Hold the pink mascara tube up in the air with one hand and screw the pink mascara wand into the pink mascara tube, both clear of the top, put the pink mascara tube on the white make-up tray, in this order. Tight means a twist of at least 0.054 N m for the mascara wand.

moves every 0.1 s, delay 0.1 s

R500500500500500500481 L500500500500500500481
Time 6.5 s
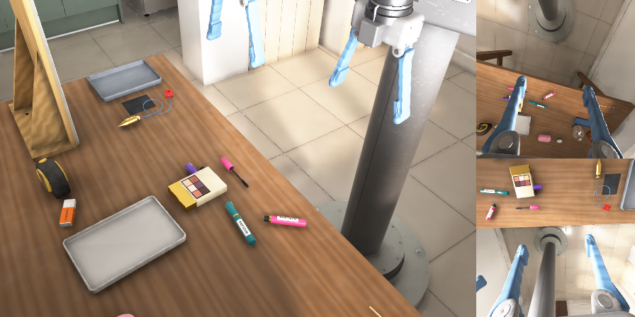C543 R500614456500600500436500577124e468560532 L558614413500600500564500423124e629546370

R500502496499504499500 L496502497500495502500
R499505490497510498463 L490505492501486505463
R498511481495520495500 L481509486503474509500
R496517473492528493460 L474514480505462512478
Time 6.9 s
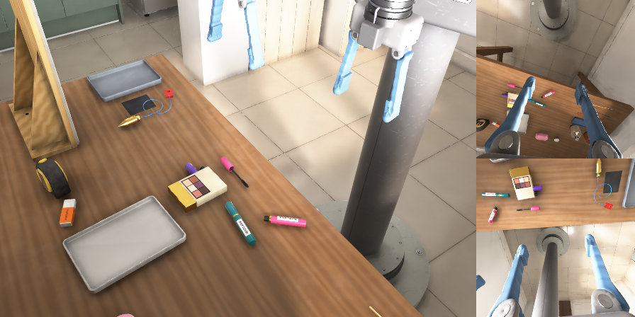C543 R499615453502600498443503582108e468561532 L555615411496600500573503431087e630548369

R496523469491534491460 L469519477508454514500
R496526467491537489465 L467523474510450515478
R496528467491539488500 L467526474513449516500
R496530468492539486484 L467528475515449516483e519557496
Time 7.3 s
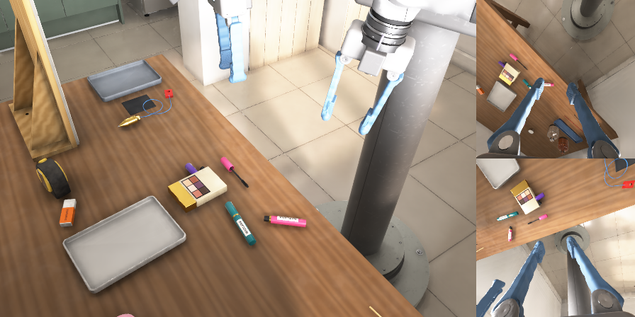C543 R498622444510599487478515596049e468570531 L545621404480598504595521476049e635561367

R496532470492539485500 L468529475517449516500
R496533472493538484500 L469531477520450516500
R497535474494538483500 L471533477522450515500
R497536476495537481500 L473535478525451515500
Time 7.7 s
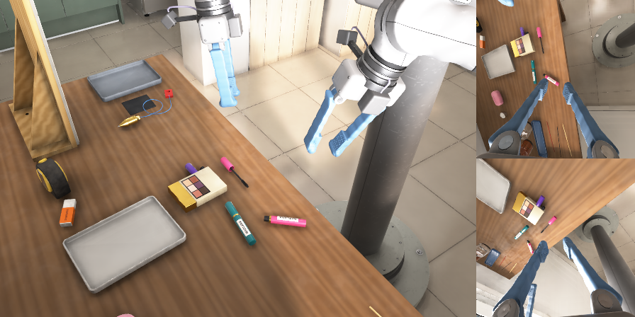C543 R497632434518595474522522595034e469580533 L535630397461592507588535533034e640579367

R497537478495537480500 L475537480527453514500
R498538481496536479500 L477538481529454514500
R498539483497536478500 L479540484531456514500
R499540486498535477500 L481542486533457513500
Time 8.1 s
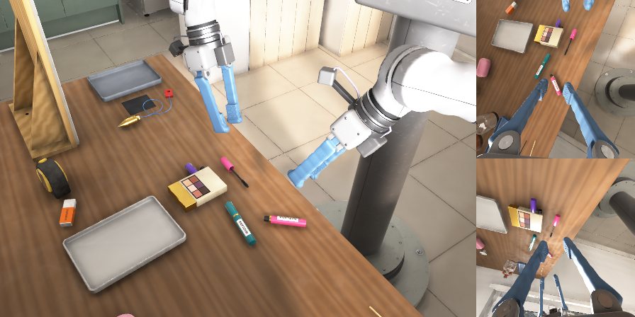C543 R496644428526589462561516578034e472590536 L528642391444582510554527580034e646598372

R499539489498531479500 L485542489531462512500
R499536492499524483500 L489540492526470510500e516555531
R499530495499516489500 L494534495518479507500
R500523497 L496528497
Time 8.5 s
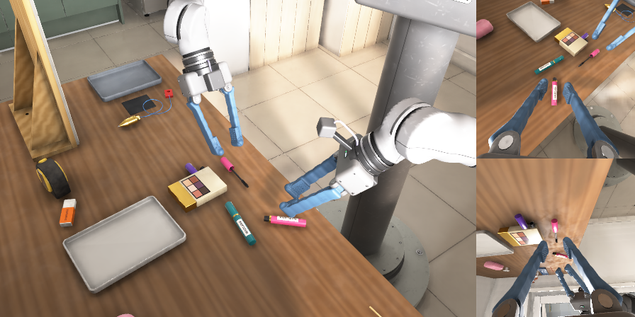C543 R496655425531583453582502557034e475598539 L524654388432573512520503598034e651615380

R500516499 L498519498
L499512500
hold
hold
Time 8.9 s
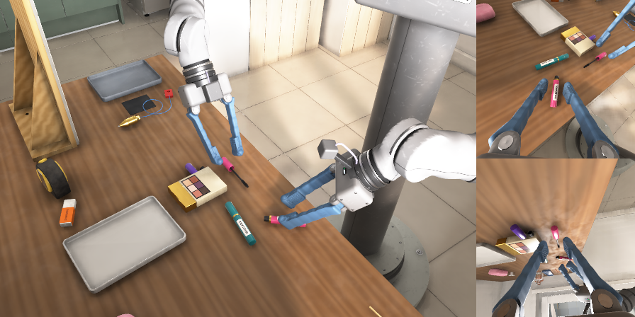C543 R496659425531582452584500554034e476600539 L523659388430571511516500599034e652619383

hold
hold
R500501500500500499492 L500500500500500500492
R501503500 L500502500
R502505500 L500504501
